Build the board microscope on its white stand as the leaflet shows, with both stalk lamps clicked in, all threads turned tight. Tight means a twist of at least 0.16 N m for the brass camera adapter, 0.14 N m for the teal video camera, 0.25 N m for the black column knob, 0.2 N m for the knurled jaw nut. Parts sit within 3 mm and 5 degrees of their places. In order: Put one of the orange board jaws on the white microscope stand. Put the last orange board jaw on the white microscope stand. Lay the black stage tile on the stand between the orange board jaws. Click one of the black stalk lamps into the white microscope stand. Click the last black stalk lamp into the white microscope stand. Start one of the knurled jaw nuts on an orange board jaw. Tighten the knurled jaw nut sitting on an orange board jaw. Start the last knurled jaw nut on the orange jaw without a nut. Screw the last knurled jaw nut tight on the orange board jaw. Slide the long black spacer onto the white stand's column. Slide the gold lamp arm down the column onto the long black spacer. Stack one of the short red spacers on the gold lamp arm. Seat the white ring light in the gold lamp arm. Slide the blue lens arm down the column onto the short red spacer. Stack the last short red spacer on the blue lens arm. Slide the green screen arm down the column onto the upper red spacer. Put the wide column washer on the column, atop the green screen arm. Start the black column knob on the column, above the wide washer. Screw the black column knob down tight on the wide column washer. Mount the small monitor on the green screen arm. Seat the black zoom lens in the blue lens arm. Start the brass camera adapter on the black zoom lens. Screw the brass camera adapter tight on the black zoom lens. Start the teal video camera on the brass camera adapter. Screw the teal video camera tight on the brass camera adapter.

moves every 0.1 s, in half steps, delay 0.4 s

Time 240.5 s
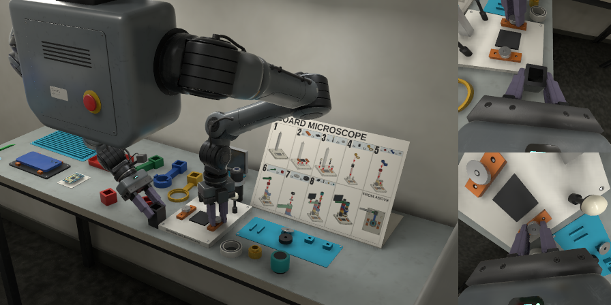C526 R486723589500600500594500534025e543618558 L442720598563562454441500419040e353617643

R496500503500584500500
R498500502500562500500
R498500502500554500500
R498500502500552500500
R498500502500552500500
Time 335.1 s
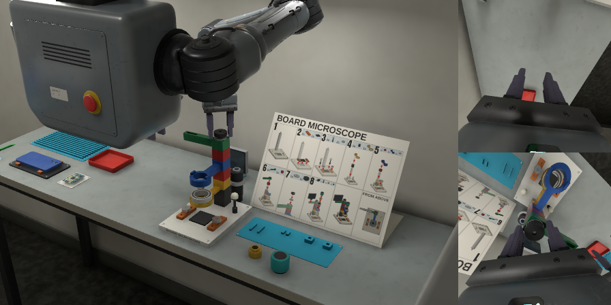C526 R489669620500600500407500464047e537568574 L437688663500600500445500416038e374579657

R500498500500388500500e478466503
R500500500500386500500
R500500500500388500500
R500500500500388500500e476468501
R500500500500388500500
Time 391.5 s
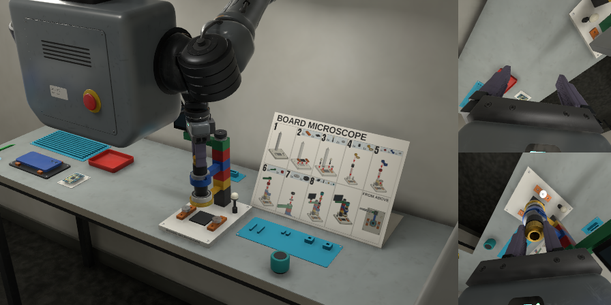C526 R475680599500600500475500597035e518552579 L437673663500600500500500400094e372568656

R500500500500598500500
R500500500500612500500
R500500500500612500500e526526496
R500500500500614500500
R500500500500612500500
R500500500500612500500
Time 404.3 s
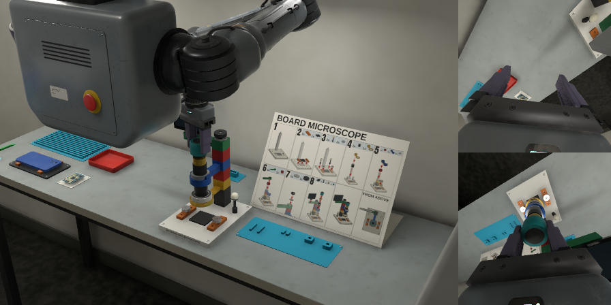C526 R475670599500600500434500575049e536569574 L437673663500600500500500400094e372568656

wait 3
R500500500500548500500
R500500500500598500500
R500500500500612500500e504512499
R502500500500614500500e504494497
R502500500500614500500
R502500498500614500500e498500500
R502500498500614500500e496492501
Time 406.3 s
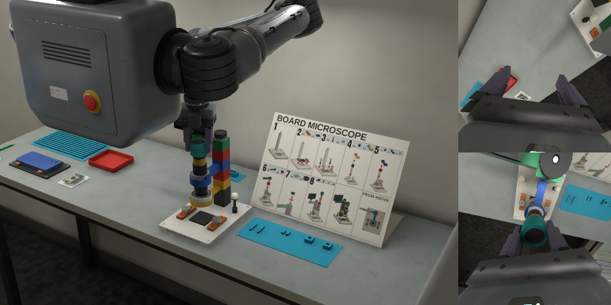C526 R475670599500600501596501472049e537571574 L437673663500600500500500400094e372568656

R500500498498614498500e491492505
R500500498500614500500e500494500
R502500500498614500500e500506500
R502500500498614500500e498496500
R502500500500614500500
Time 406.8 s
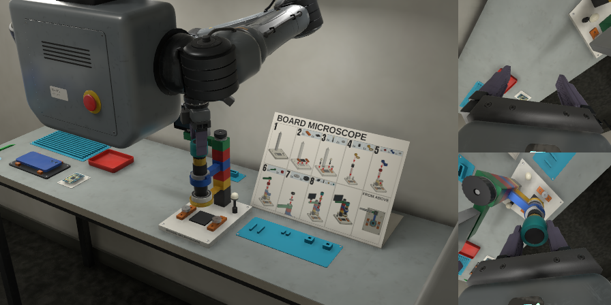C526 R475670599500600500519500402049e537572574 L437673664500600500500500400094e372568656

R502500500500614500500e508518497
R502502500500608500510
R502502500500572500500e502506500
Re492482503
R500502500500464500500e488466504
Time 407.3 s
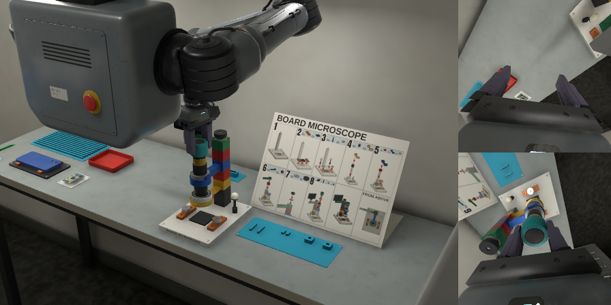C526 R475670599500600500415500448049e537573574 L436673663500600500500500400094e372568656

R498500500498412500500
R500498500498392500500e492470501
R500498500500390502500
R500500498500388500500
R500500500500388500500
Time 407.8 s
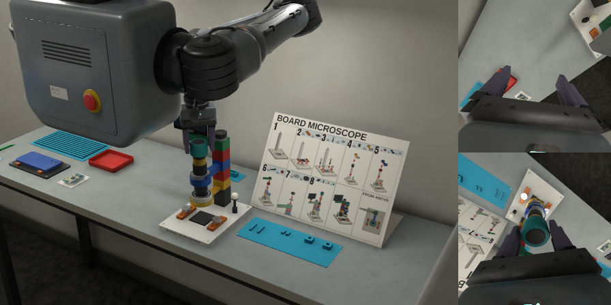C526 R475671599500600500403500476059e536570574 L437673663500600500500500400094e372568656

R500500500500388500500
R500500500500388500500
R500500500500388500500
R500500500500388500500
R500500500500388500500e484470500
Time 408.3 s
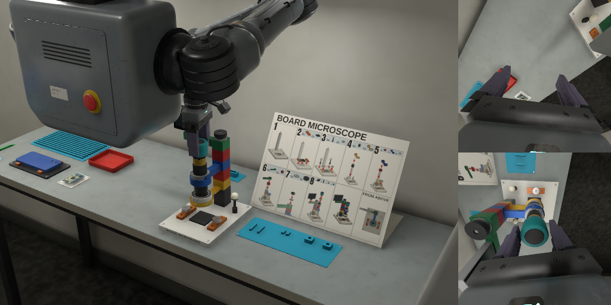C526 R475670599500600500484500401059e533563575 L437673663500600500500500400094e372568656

R500500500500390502500
R500500500500390500500
R500500500500388500500e478470501
R500500500500388500500
R500498500500388500500
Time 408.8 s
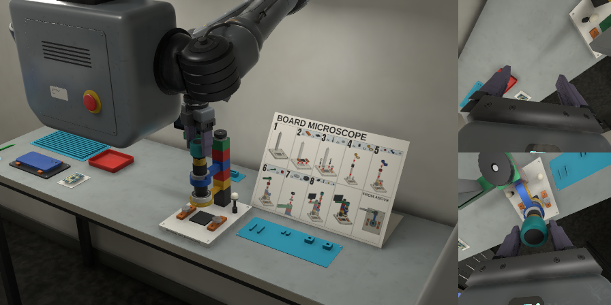C526 R475670599500600500573500432059e530558575 L437673663500600500500500400094e372568656

R500498500500388500500e478472499
R502500502500390500500
R500500500500390502500
R500500500500388502500e473474498
R500500500500388500500
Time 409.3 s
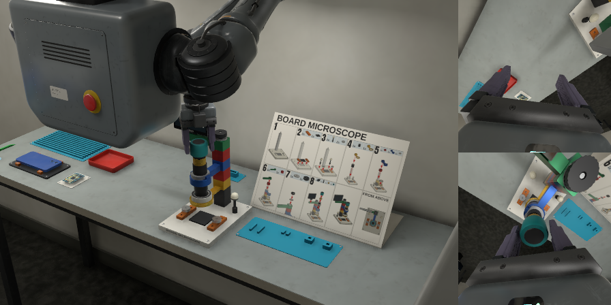C526 R475670599500600500595500532059e524550575 L437673663500600500500500400094e372568656

R498500500500388500500
R500500500500388500500e492496499
R500500500500388500478e504504499
R500500500500390500500
R500498502500398500500
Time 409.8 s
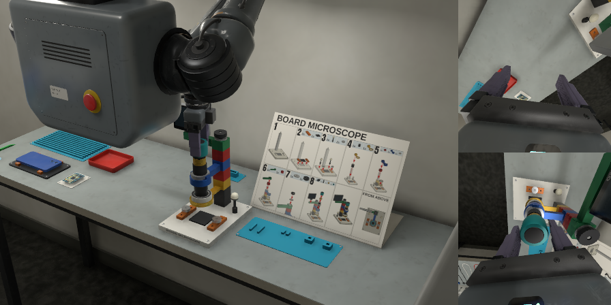C526 R475670599500600500517500598059e517543575 L437673663500600500500500400094e372568656

R500500500500436500500
R500500500500478500500
hold
hold
hold
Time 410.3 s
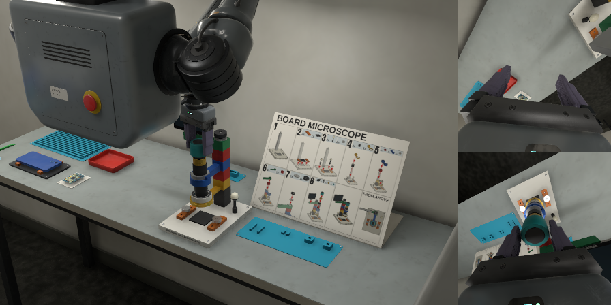C526 R475670599500600500423500564052e514540575 L437673663500600500500500400094e372568656

hold
R500500498500548500500
R500500498500594500500
R500500500500608500500
R500502500500610500500e529524502
R500502500500612500500
R500500500500610500500
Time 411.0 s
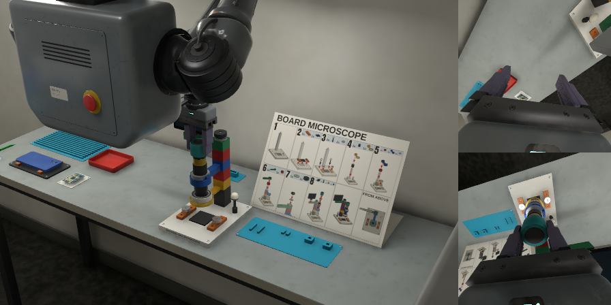C526 R475670599500600500434500575049e516542575 L437673663500600500500500400094e372568656

R500500500500610500500e524524501
R500500500500610500500
R500502500500610500500
R500502500500612500500e518524499
R500502500500612498500
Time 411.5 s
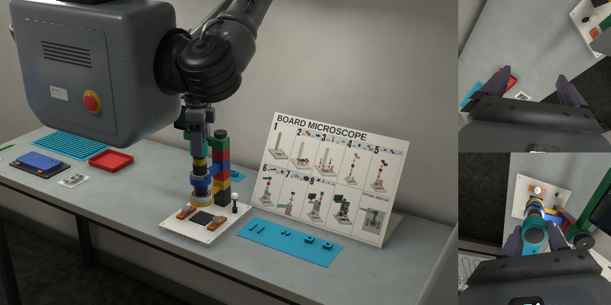C526 R475670599500600500533500594049e524549575 L437673663500600500500500400094e372568656

R502502502500610498500
R502502502500610500500
R502502500500610500500e514526500
R502502500500610498500
R502502500498610498500
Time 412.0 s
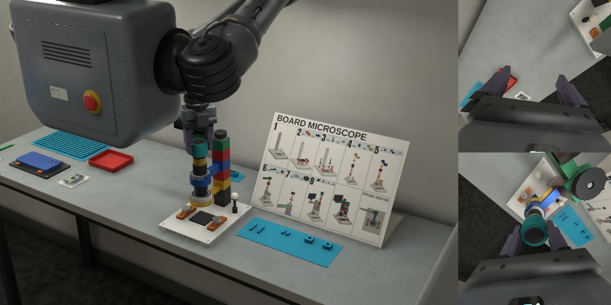C526 R475670599500600500596500526049e528555575 L437673663500600500500500400094e372568656

R502502500498612500500
R502502500500612500500e512522498
R502502500498610500500
R502502500498610500500
R502502498498610498500
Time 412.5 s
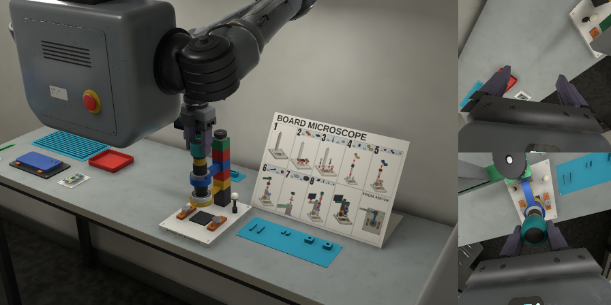C526 R475670599500600500562500422049e534565574 L436673663500600500500500400094e372568656

R502502498498610500500e504522499
R502502498498612500500
R502502498498612500500e500500500
R502502498498610500500e498494500
R500502498498604500510
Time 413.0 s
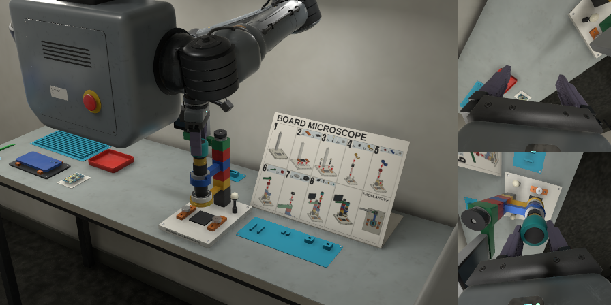C526 R475670599500600500472500404049e536570574 L437673664500600500500500400094e372568656

R500502498500570500500
R500502498500524500500
R500502498498464500500
R500502498498412500500e490478503
R500500500500390500500
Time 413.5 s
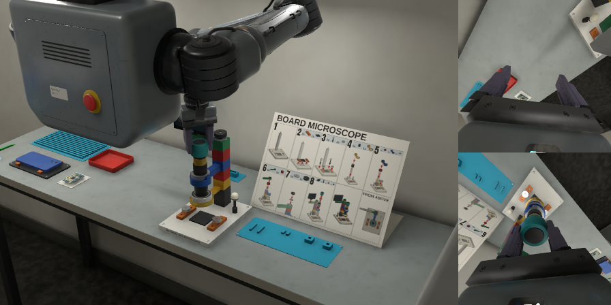C526 R475670599500600500403500477049e537573574 L437673664500600500500500400094e372568656

R500498500500388502500
R500500498500390500500e490472501
R500500500500388500500
R498500500500388500500
R500500500500388500500e486470502
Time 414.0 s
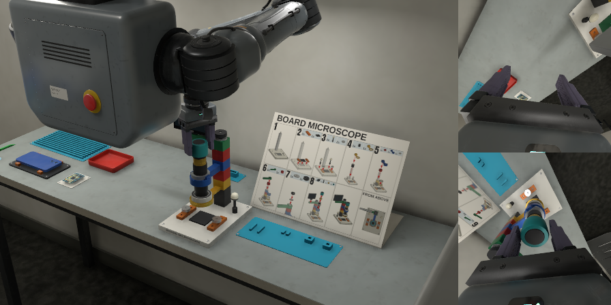C526 R475671599500600500421500438059e536570574 L437673663500600500500500400094e372568656

R500500500500388500500
R500500500500388500500
R500500500500388500500e484472500
R502498500500390500500
R500498500500390500500
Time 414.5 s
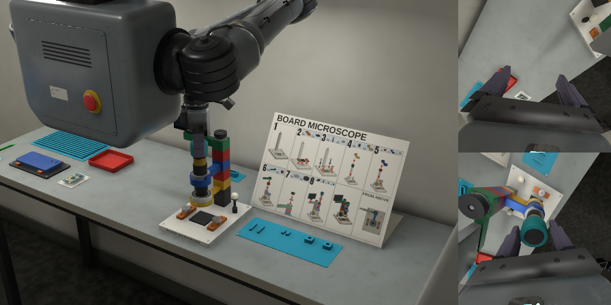C526 R475671599500600500517500401059e533563575 L437673663500600500500500400094e372568656

R500500500500388500500e480472501
R500500500500388500500
R500500500500388500500e478474501
R500500500500388500500
R500500502500390500500e476472499
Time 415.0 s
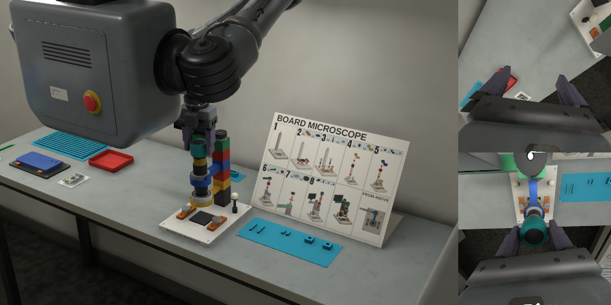C526 R475671599500600500595500468059e528555575 L437673663500600500500500400094e372568656

R500500500500390500500
R500500500500388500500
R500500500498388500500e472476500
R500500500498388500500
R500500500500388500500e494492499
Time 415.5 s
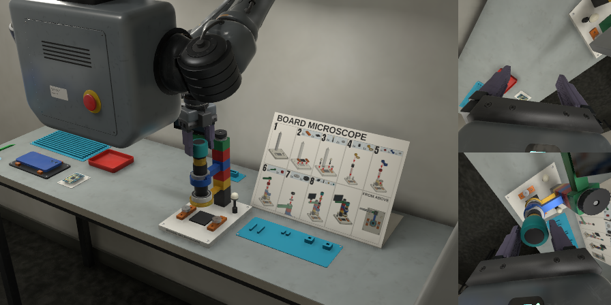C526 R475671599500600500566499575059e521546575 L437673663500600500500500400094e372568656

R500500500500388502478e502500498
R500500500500390500500e504500499
R500498500500398500500
R500500500500436500500
R500500500500478500500
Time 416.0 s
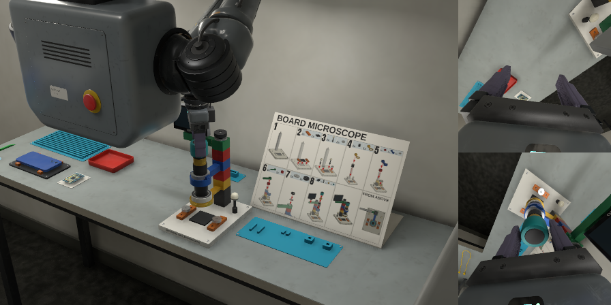C526 R475671599500600500474500597059e516542575 L437673663500600500500500400094e372568656

hold
hold
hold
hold
R500500500500548500500
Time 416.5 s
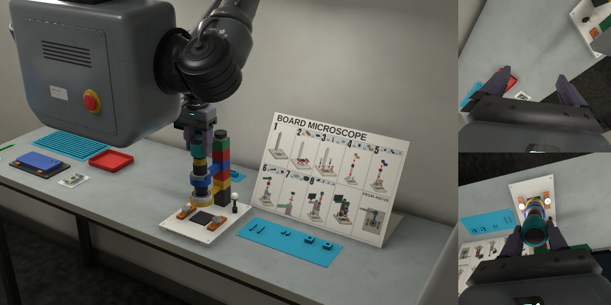C526 R475671599500600500417500556049e515541575 L437673663500600500500500400094e372568656

R500500500500594500500
R502500500500608500500
R502502500500610500500
R502502500500612500500e524524501
R502502500500610500500
R502502500500610500500
R502502500500610500500
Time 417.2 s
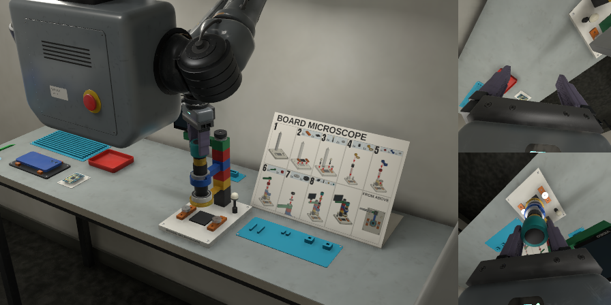C526 R475671599500600500461500592049e520545575 L437673663500600500500500400094e372568656

R502502500500610500500e518526499
R500502498500612500500
R500502498500612500500
R500502498498610500500e516524500
R500502498498610500500
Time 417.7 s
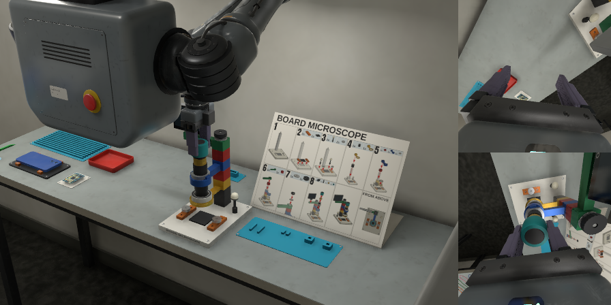C526 R475671599500600500569500572049e528554575 L437673663500600500500500400094e372568656

R500502498500610500500
R500502498498610500500
R500502498498612500500e510528501
R500502498500612500500
R500502498498610500500
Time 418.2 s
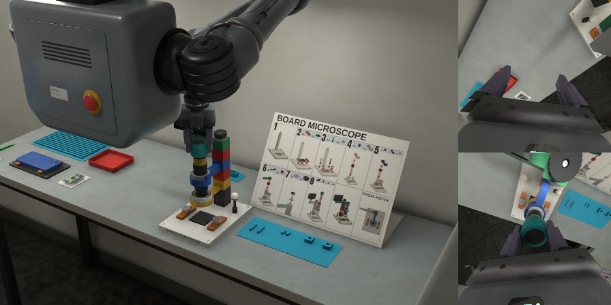C526 R475671599500600501597500474049e533562575 L437673664500600500500500400094e372568656

R500502498498610500500e510522499
R500502498500610500500
R500502498500610500500
R500502500498610502500e508522497
R500502500498610502500e498496500
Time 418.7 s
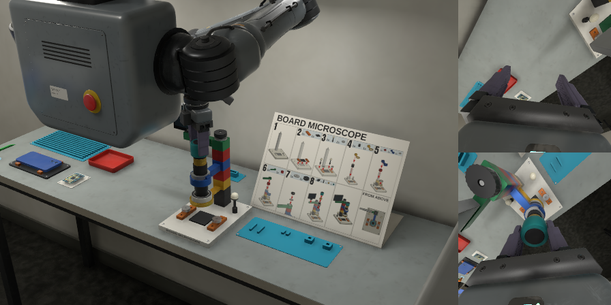C526 R475671599500600500534500406049e535568574 L437673664500600500500500400094e372568656

R500502500500610500500
R500502500500612500500e502514500
R500502500500604500510
R500502500500570500500
hold
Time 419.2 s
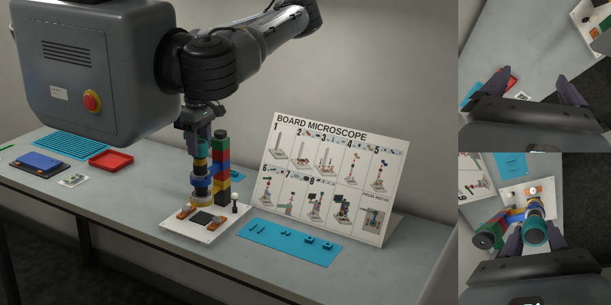C526 R475671599500600500434500424049e537572574 L437673663500600500500500400094e372568656

R500502500500462500500
R498500500500408502500e494476501
R498498500500386502500
R502498500500384500500
R500500500500384500500e486474504
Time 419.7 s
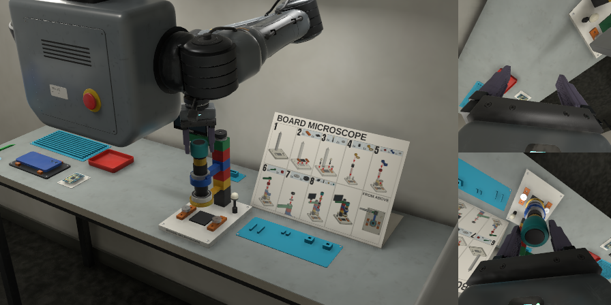C526 R475671599500600500401500489059e538575574 L437673663500600500500500400094e373568656

R500500500500384500500
R500500500500384500500
R500500498500384500500e486470502
R500500500500384500500
R500498500500384500500
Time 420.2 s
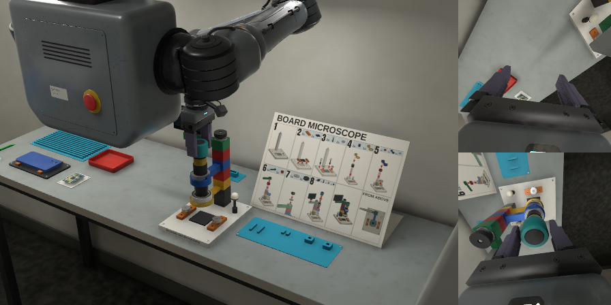C526 R475671599500600500457500410059e536569574 L437673663500600500500500400094e372568656

R500500500500384500500e484470502
R502500500500384500500
R502500500500384500500
R500500500500384502500e482472499
R498500502500384502500
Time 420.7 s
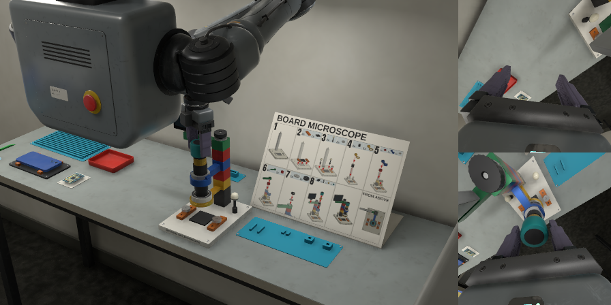C526 R475671599500600500571500430059e531559575 L437673663500600500500500400094e372568656

R500500500500384500500
R502500500500384500500e478468499
R500498502500384500500
R500500500500384500500
R500500500500384500478
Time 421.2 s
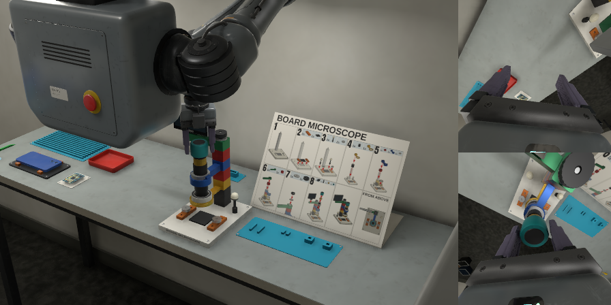C526 R475671599500600500597500523059e527553575 L437673663500600500500500400094e372568656

R500500500500384500500e471470498
R500500500500392500500
R500500500500434500500
R500500500500478500500
hold
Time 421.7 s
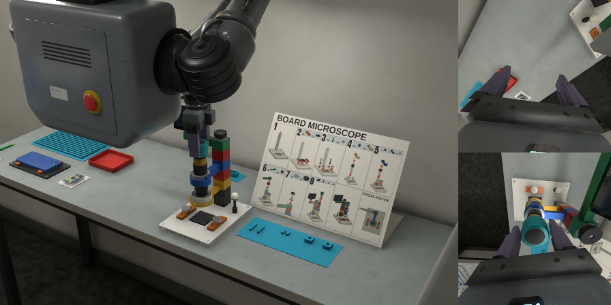C526 R475671599500600500522500598059e520546575 L437673663500600500500500400094e372568656

hold
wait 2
R500500500500550500500
R500500500500600500500e526520500
R500500500500614502500
R500500500500614500500
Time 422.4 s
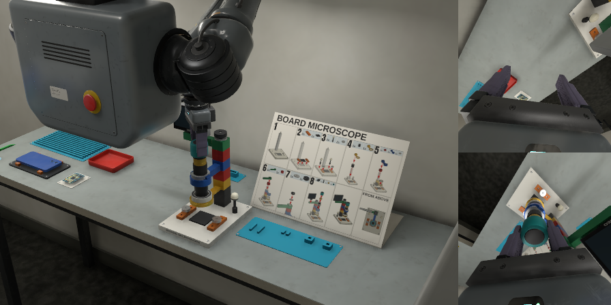C526 R475671599500600500470500596049e516542575 L437673663500600500500500400094e372568656

R500500500500616500500e528524500
R500500500500616500500
R500500500500614500500
R500500500500616500500e522526499
R500500500500616500500
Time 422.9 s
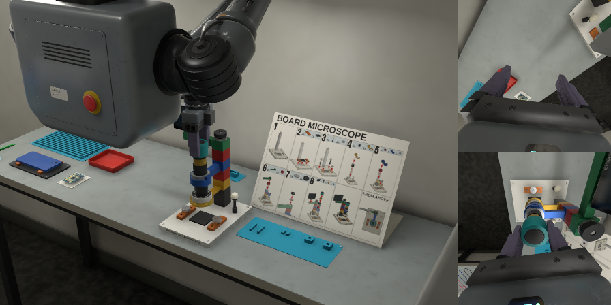C526 R475671599500600500550500587049e522548575 L437673663500600500500500400094e372568656

R500500500500612500500
R500500500500588500500e514520500
R500500500500564500500
R500500500500554500500
R500500500500552500500
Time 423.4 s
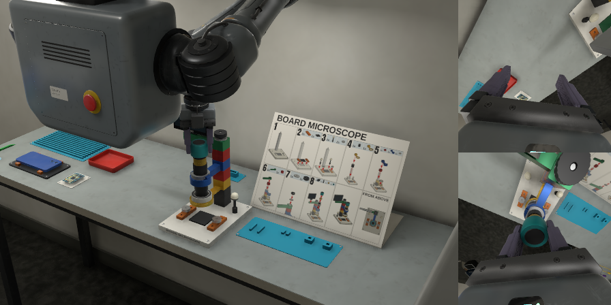C526 R475671599500600500600500494049e528556575 L437673663500600500500500400094e372568656

R500500500500552500500
R502500500500552500500e502510500
R502500500500554500500
R500500500500500500500
hold
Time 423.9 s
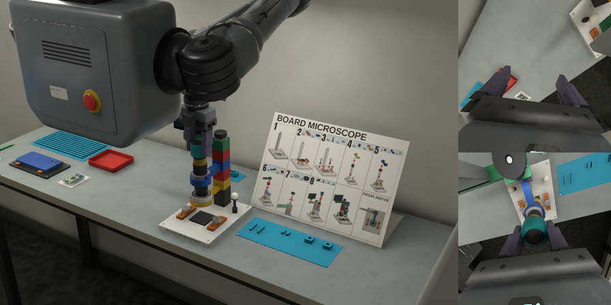C526 R475671599500600500575500434049e532561575 L437673663500600500500500400094e372568656

hold
hold
hold
R500500500500502500500
R500500500500520500500
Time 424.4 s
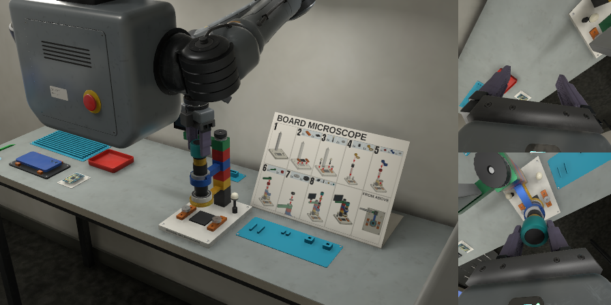C526 R475671599500600500561500421049e532562575 L437673663500600500500500400094e372568656

R500500500500534500500
R500500500500524500500
R502500500500512500500
hold
R502500500500508500500
hold
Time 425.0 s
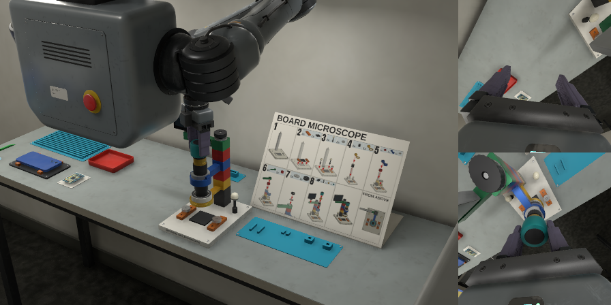C526 R475671599500600500551500414050e533563575 L437673663500600500500500400094e372568656

R502500498500504500500
R502500498500496500500
R502500498500488500510
R502500500500488500500
hold
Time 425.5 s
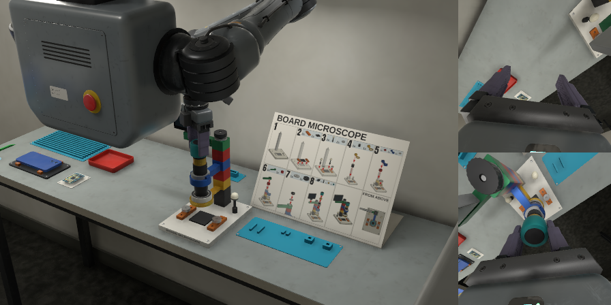C526 R475671599500600500549500413049e533563575 L436673663500600500500500400094e372568656

hold
hold
hold
R500498500
R500484500
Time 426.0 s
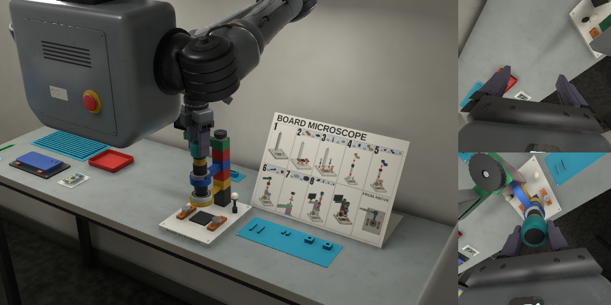C526 R475671599500600500554500416053e533563575 L437673663500600500500500400094e372568656

R502466500
R508456499e504466485
R518454497e513462478
R544470496500504500500
R568490492500506500535
R577508485498506500500
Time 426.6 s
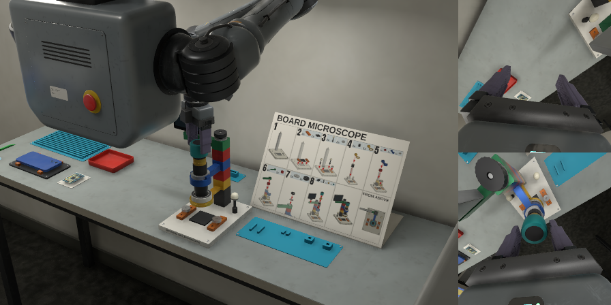C526 R475667599500600500554500416059e534560573 L437673663500600500500500400094e372568656

R578518481
R585530476500504500500
R593536473500506500500e554514442
R593538471500506500500
R585536474500504498500
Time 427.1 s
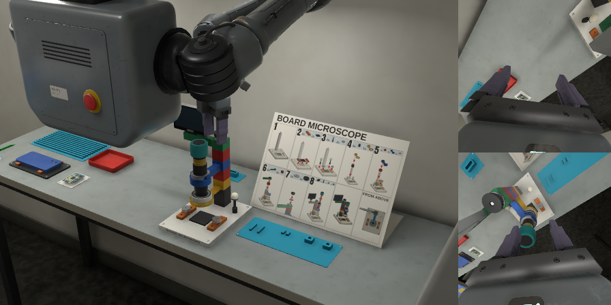C526 R489661597500600500551500414059e544555564 L437673663500600500500500400094e372568656

R562528481500504498500
R539516488
R520506495e514512482
hold
hold
